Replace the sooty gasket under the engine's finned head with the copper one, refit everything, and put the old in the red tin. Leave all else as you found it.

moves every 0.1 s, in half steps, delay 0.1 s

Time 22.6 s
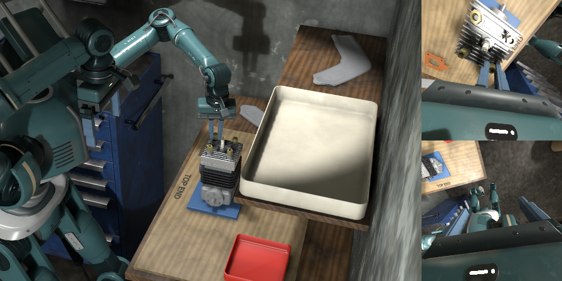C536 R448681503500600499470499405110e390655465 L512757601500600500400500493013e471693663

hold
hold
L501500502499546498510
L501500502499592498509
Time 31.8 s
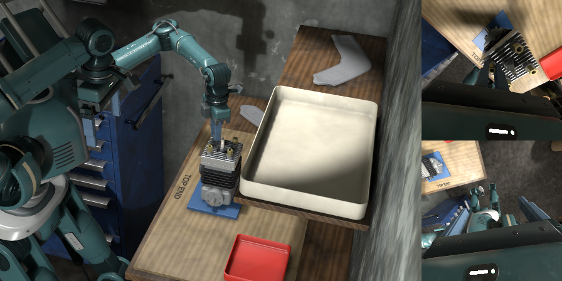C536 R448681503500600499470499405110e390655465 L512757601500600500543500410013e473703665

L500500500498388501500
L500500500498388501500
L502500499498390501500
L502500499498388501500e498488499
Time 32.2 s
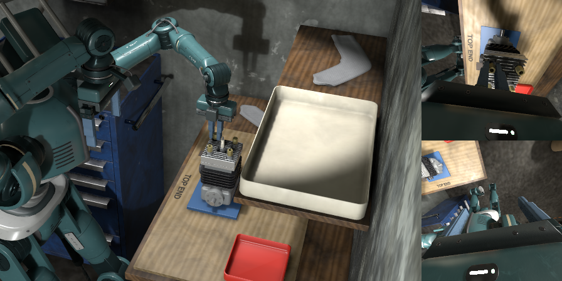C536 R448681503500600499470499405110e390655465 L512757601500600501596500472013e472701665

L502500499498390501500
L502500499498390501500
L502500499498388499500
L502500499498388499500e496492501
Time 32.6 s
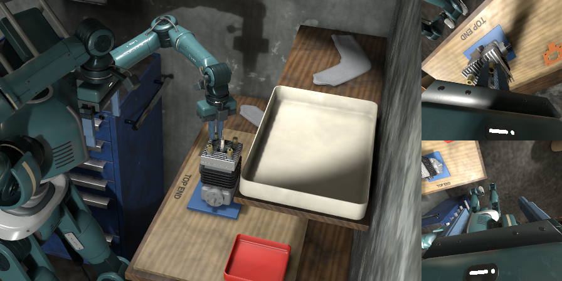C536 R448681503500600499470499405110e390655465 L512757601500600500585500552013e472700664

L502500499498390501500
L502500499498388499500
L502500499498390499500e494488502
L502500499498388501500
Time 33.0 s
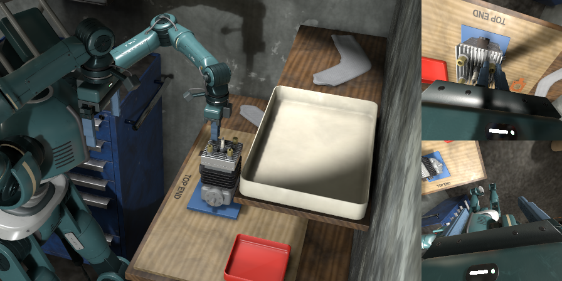C536 R448681503500600499470499405110e390655465 L512757601500600500518500598013e472698664

L502500499498390501500
L502500501498388501500
L502500501498390501500
L502500501498388501500e496488499
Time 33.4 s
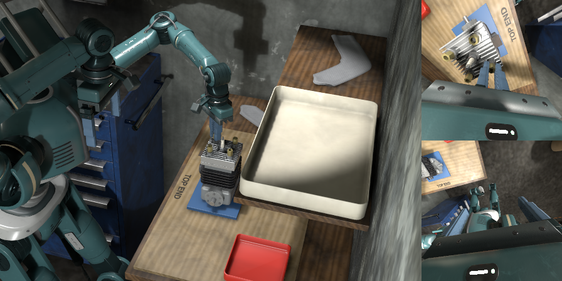C536 R448681503500600499470499405110e390655465 L512757601500600501439499579013e471696664

L502500501498390501500
L502500501498388501500
L502500501498404499510
L502500501499482498509
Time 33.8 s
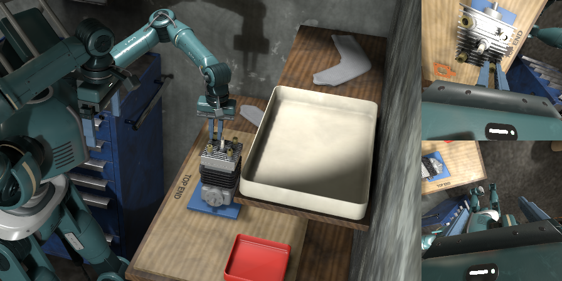C536 R448681503500600499470499405110e390655465 L512757601500600501400500509013e471694663

L500500500500566500500e500500500
L499500498500604500500
L499498498500612500500
L498500501500612500500
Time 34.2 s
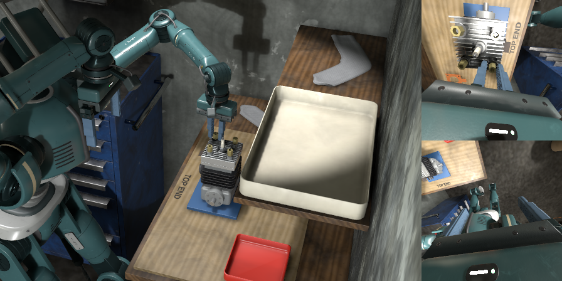C536 R448681503500600499470499405110e390655465 L512757601500600500414500552022e471694663

L501502502500610500500
L500500500502612499500e501506502
L500500500501612498500
L500500500500610500500
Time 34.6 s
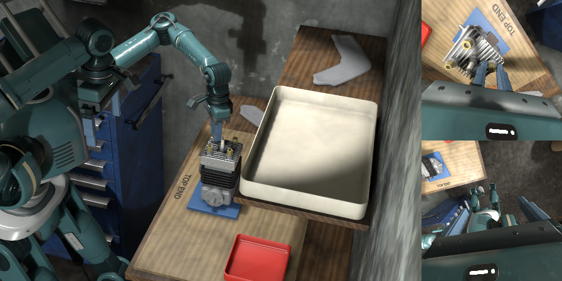C536 R448681503500600499470499405110e390655465 L512757601500600500481500598022e471697664

L500500500500612500500e501504502
L500500500502612499500
L500500500501612498500
L500502500500610500500
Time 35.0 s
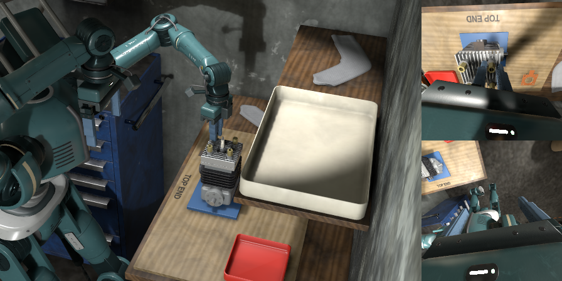C536 R448681503500600499470499405110e390655465 L512757601500600500561500579022e472698664

L500500500500610500500e501506502
L500500500500610500500
L498500501502612499500
L500500500502612499500e501504502
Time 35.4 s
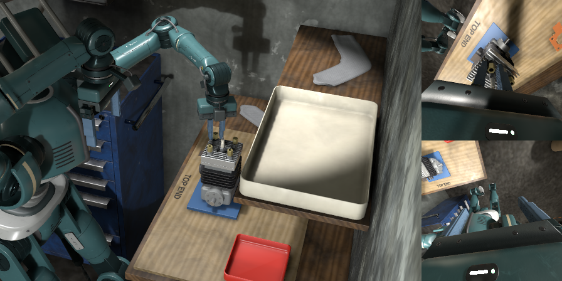C536 R448681503500600499470499405110e390655465 L512757601500600500600500509022e472700665

L500500500500612500500
L500500500500610500500
L500500500500610500500e499502502
L500500500500610500500
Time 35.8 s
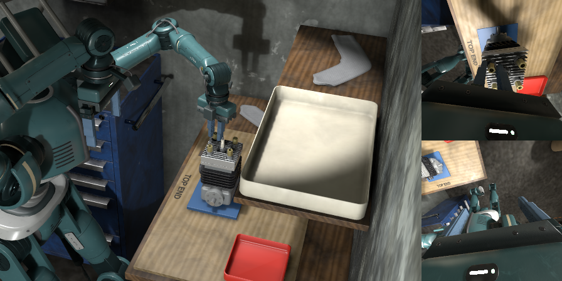C536 R448681503500600499470499405110e390655465 L512757601500600500573500432022e473702665

L500500500499612498500
L500500500501612498500
L500500500502610499500e502504499
L500500500502612499500
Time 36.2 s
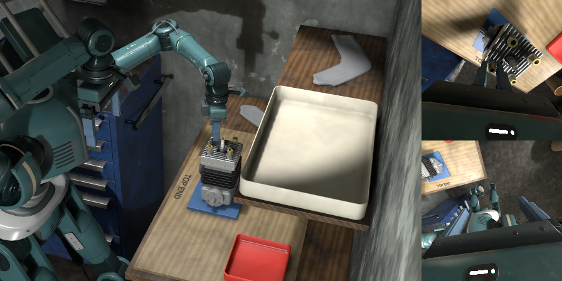C536 R448681503500600499470499405110e390655465 L512757601500600500498500400022e473703665

L502500499500596500478
L500500500500518500500
L500500500500436500500e498494501
L501500502500396500500
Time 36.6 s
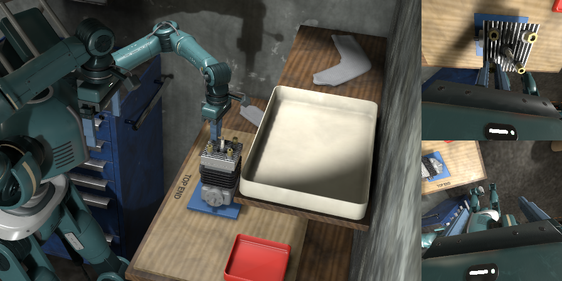C536 R448681503500600499470499405110e390655465 L512757601500600500463500407013e473704665

L500500500500388500500e499492498
L500498500498388501500
L500498500498390501500e496490501
L500498500498388501500
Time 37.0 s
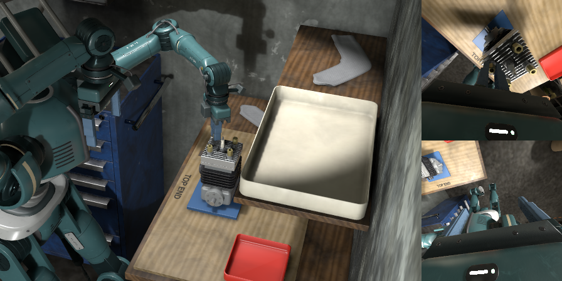C536 R448681503500600499470499405110e390655465 L512756601500600500543500410013e473703665

L500498500498390501500
L500498500498388501500
L500498500498388501500e496490501
L500498500498388501500
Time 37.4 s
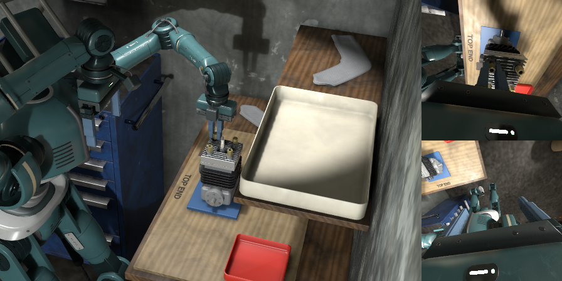C536 R448681503500600499470499405110e390655465 L512756602500600501596500472013e472702665

L502496499498390501500
L502496499498390501500e498494501
L502496499498388499500
L502496499498388499500e496488499
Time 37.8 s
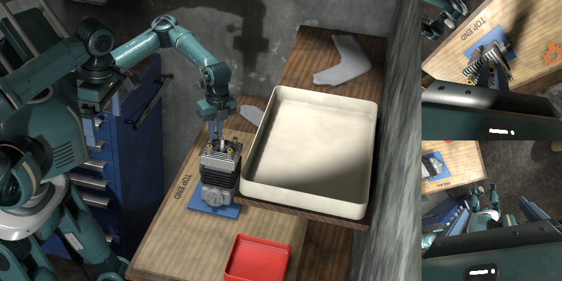C536 R448681503500600499470499405110e390655465 L512756602500600500585500552013e472700664

L502496499498388501500
L502496499498388499500
L502496499498390499500
L502494499498390501500e498488499
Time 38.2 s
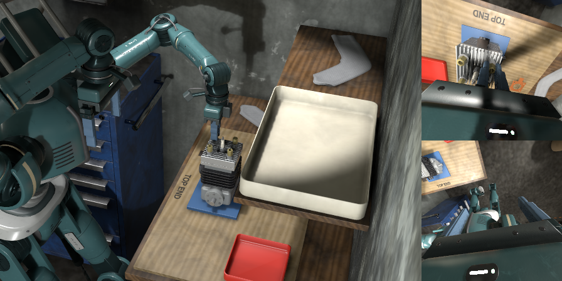C536 R448681503500600499470499405110e390655465 L512756601500600500518500598013e472698664

L502494501498388501500
L502494501498388499500
L502494501498388499500e496488499
L502494501498388501500
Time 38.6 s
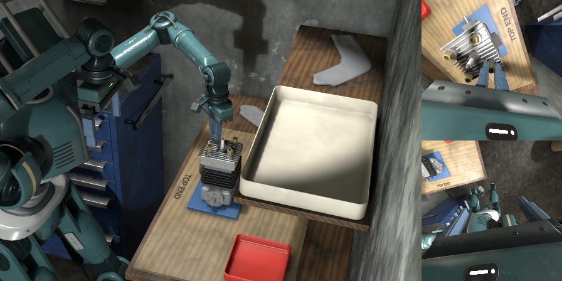C536 R448681503500600499470499405110e390655465 L512756601500600501439499580013e471696664

L502494501498388499500
L502494501498388499500
L502494501498396499500e495486497
L502494501498436499500
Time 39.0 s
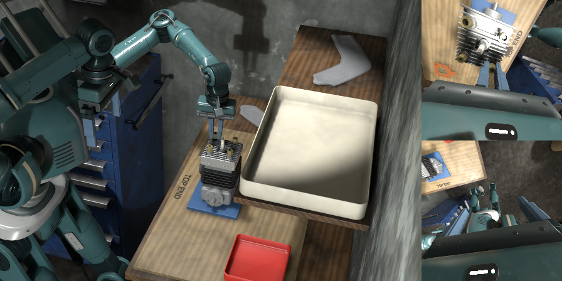C536 R448681503500600499470499405110e390655465 L512756601500600501400499508013e471694663

L501494502499478498500
L501494502499496498500
hold
L501494502499508498510
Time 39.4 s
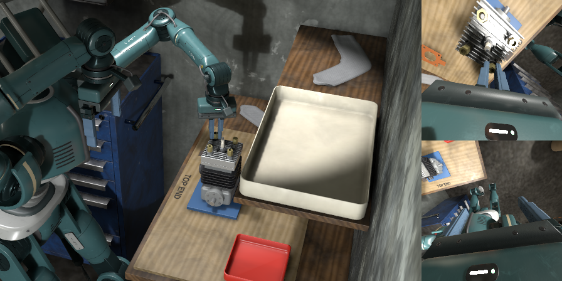C536 R448681503500600499470499405110e390655465 L512756601500600501401500489013e471693663

L501494502499548498509
L501498502500590500500
L500504500500608500500
L500504500500610500500e501506502
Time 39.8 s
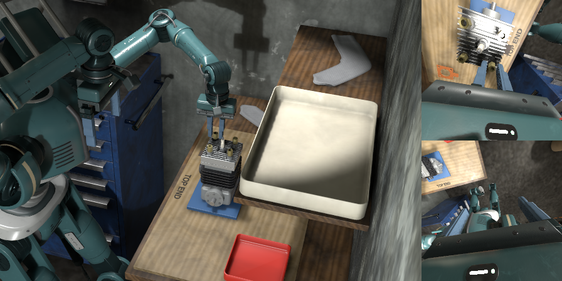C536 R448681503500600499470499405110e390655465 L512756601500600500406500533022e471694663

L500504500502612499500
L500502500501596498478
L500500500500518500500
L500498500498434501500
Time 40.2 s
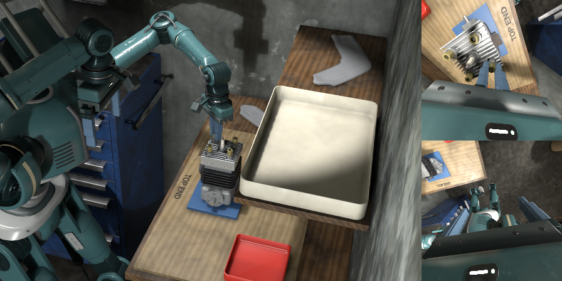C536 R448681503500600499470499405110e390655465 L512756601500600500450500586014e471696664

L500498500498396501500e496488499
L500496500498390501500
L500496500500390500500
L500496500500396500500
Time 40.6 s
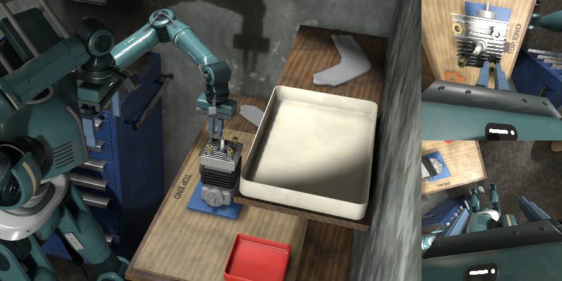C536 R448681503500600499470499405110e390655465 L512756602500600500404500528013e471694664

L500498500500434500500
hold
hold
hold
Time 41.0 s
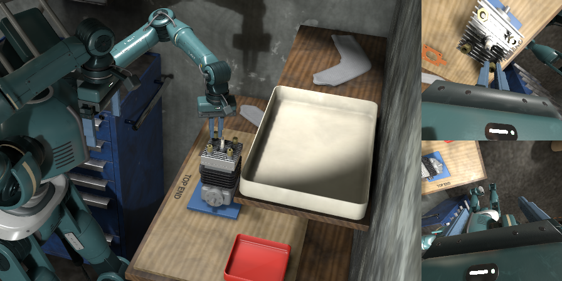C536 R448681503500600499470499405110e390655465 L512755602500600501401500489013e471694663

L503472503e494486500
L505450513500506500500e488482503
L513472534500542500500e486500516
L522512554500580500500
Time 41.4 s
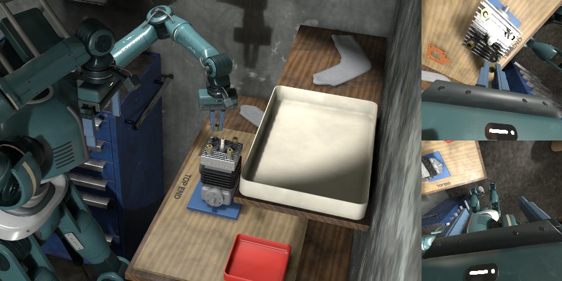C536 R448681503500600499470499405110e390655465 L513749603500600500400500496013e469691663

L526538561500596500500
L526546559502602499500
L521550550501602498500
L520554544501602498500e492526517
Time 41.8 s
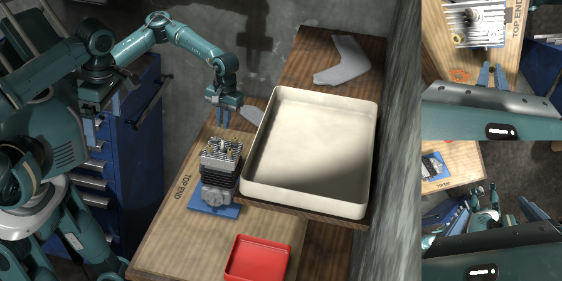C536 R448681503500600499470499405110e390655465 L518757616500600500422500563013e467698669

L520560544501602498500e493524514
L519562542500602500500e495526512
L517560543500602500500e496524509
L517558541501600498500
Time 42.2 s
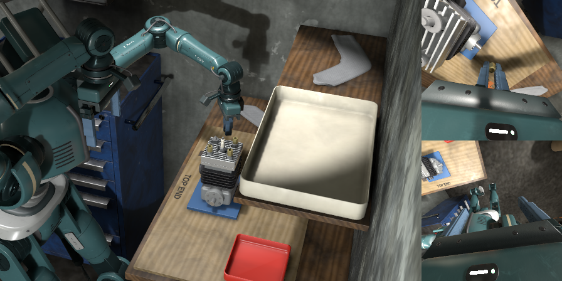C536 R448681503500600499470499405110e390655465 L522771626499600500487500599013e466704673

L517560541501602498500
L517562541502602499500
L519560542500600500500
L519560541499594498500
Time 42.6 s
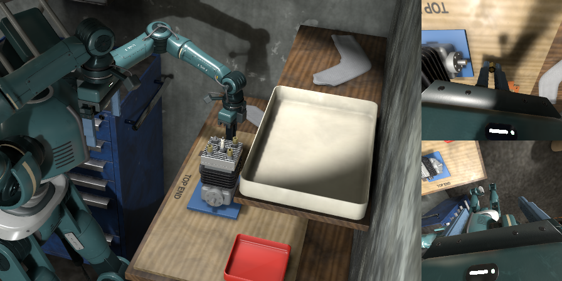C536 R448681503500600499470499405110e390655465 L526784635500600500559500581013e465710674

L517560541499558498500
L517560541500522500500
L514562529
L508560516
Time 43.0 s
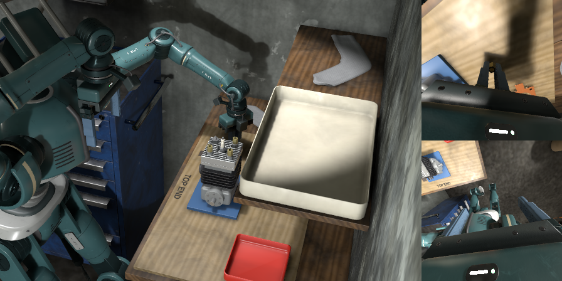C536 R448681503500600499470499405110e390655465 L530797644499600499584501555013e467715674

L502546508
L501528502
L499512498
hold
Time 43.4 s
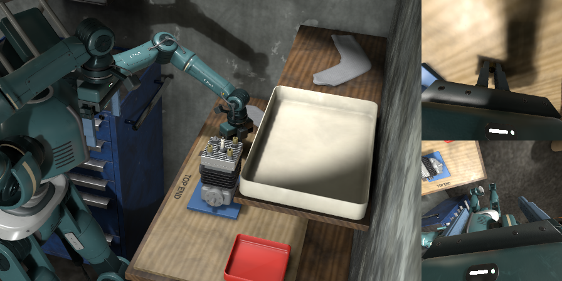C536 R448681503500600499470499405110e390655465 L531806645500600500584500555013e469718672

hold
L500504500500500500515
hold
hold
hold
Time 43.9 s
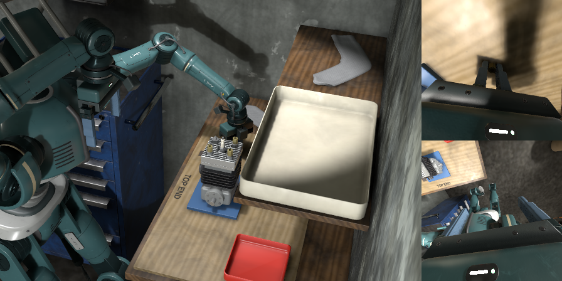C536 R448681503500600499470499405110e390655465 L531806645500600500584500555023e469718671

L499500498
hold
hold
L499462498
L500422492500506500500
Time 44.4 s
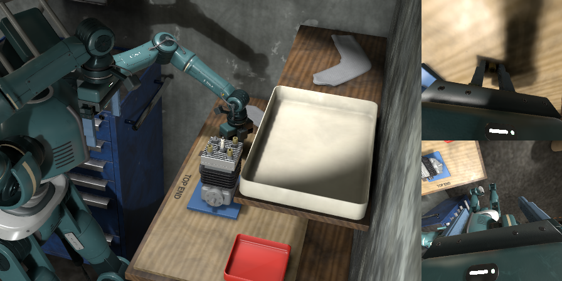C536 R448681503500600499470499405110e390655465 L530805645499600500584501555028e469718671

L496404476499538498500
L494406460500574500500
L493408450502590499500
L494410446502592499500
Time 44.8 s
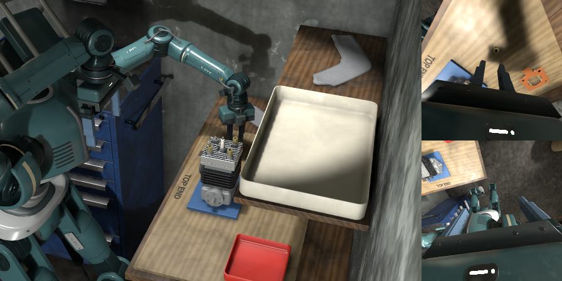C536 R448681503500600499470499405110e390655465 L530785639500600500598500520028e466713674

L492412446502592499500e512468484
L492408444500592500500
L492410444501592502500
L492412444501592502500
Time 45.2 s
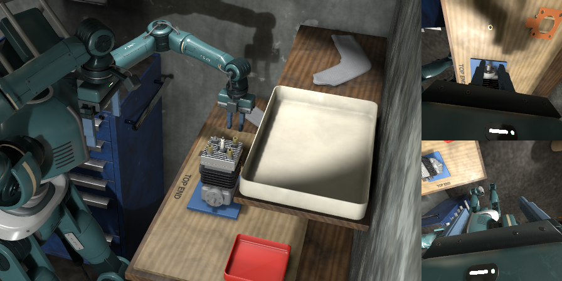C536 R448681503500600499470499405110e390655465 L528765627501600500588499453028e467707672

L492418436500592500500
L491428426500592500500e525464460
L490452414502592499500e529466453
L489472404502592499500
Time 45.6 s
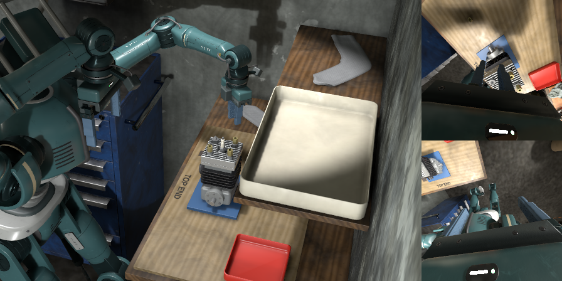C536 R448681503500600499470499405110e390655465 L526748612500600500537500407028e472700665

L487494396500592500500
L488508398500584500500
L488514408500552500500
L491512426
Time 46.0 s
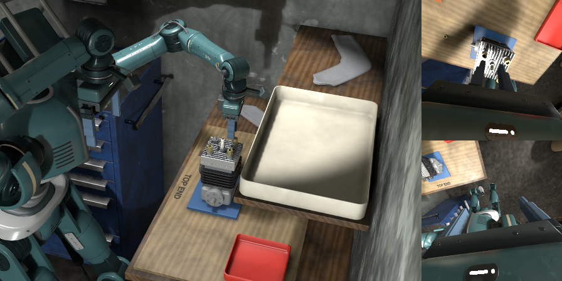C536 R448681503500600499470499405110e390655465 L523747590500600501474501403028e480697652

L493508458498502501500
L498502486
L500500500
hold
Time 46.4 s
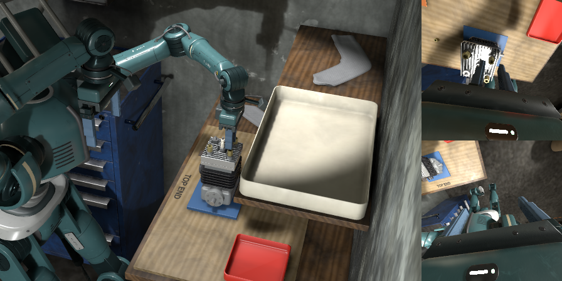C536 R448681503500600499470499405110e390655465 L522748582500600500471500404028e483697645

L500504500
L500524500e501504502
L501544502e502510501
L501544502
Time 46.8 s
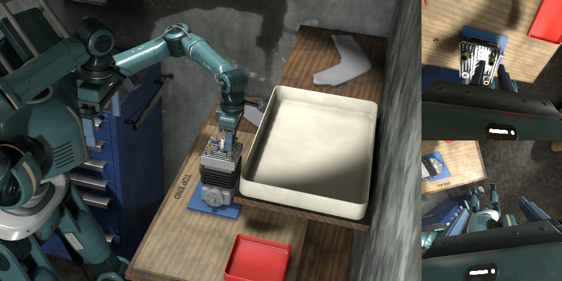C536 R448681503500600499470499405110e390655465 L522752582500600500471500404028e483698646

L502532501
L502516499
hold
hold
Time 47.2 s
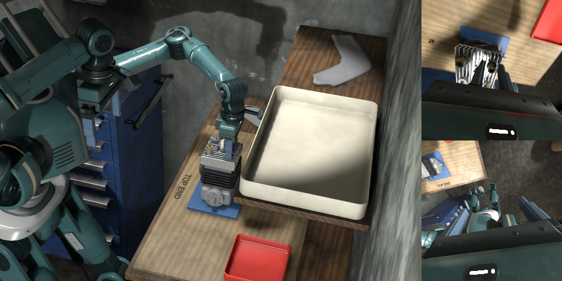C536 R448681503500600499470499405110e390655465 L523758582500600500471500404028e484700646

L498500501500500500472
hold
hold
hold
